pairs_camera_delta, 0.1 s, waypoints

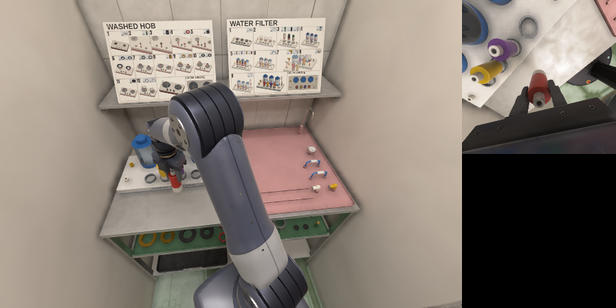R -221 89 728, -1 74 67, 93 26 -27, 39. Base. Camera 738, 0 -71 -70

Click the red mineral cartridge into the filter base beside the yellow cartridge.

position x=-52 y=-9 z=+4 rotation rx=+2.7 ry=+0.7 rz=-0.7 grip=-10 | base forward=+0 left=-1 turn_left=+0.0
